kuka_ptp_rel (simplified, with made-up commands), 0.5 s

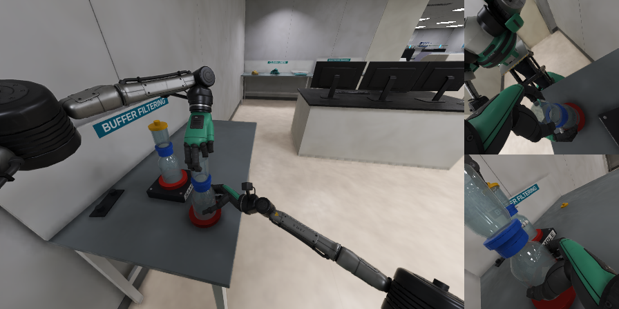R joints 49 20 -65 78 -78 19 -162, 519 152 74, -25 91 -34, 96 27 0, 77, tips 16 1 125, 21 93 125, 5 94 125, -12 94 122, -27 89 109. L joints 114 24 -103 62 126 -114 -136, 519 153 264, 14 1 -99, 99 4 14, 48, tips 23 -18 124, 24 -82 125, 4 -81 125, -11 -43 56, -22 -42 51. Torso joints 241. Base. Camera 148 11 532, 83 9 -55, 10 -99 -1

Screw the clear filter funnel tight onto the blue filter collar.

R: PTP_REL {A1 0.06, A2 0.07, A3 -0.16, A4 0.15, A5 -0.17, A6 -0.15, A7 0.26}
R: GRIP(62.7)
L: PTP_REL {A1 -0.02, A2 0.14, A3 -0.04, A4 0.16, A5 0.09, A6 0.08, A7 0.47}
L: GRIP(53.2)
L: SET_thumb({thumb_x 12.2, thumb_y 26.9, thumb_z 6.1})
L: SET_index({index_x 0.4, index_y -13.3, index_z 0.7})
L: SET_middle({middle_x -2.0, middle_y -14.5, middle_z 2.4})
